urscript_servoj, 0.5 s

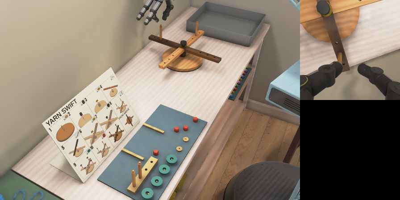R joints 9 57 18 61 -12 64 -78, 928 15 241, 0 8 -100, 10 99 8, 27, tips 0 -26 176, 30 121 160, 0 24 178, -30 125 157. Torso joints 581. Base. Camera -171 1125 1006, 55 -52 -65, -69 -73 -1
servoj([0.1618, 0.9918, 0.3195, 1.0689, -0.2112, 1.1101, -1.3555])
rq_move(210)
set_thumb([0.000, -0.026, 0.176])
set_index([0.030, 0.121, 0.160])
set_middle([0.000, 0.024, 0.178])
set_ring([-0.030, 0.125, 0.157])
set_torso([0.581])
set_base([0.000, 0.000, 0.0000])

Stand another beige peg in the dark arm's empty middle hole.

servoj([0.0675, 0.8386, 0.3083, 1.3854, -0.2033, 0.9414, -1.1638])
rq_move(211)
set_index([0.030, 0.125, 0.157])
set_middle([0.000, 0.023, 0.178])
set_ring([-0.030, 0.124, 0.157])
set_base([0.000, 0.000, 0.0001])
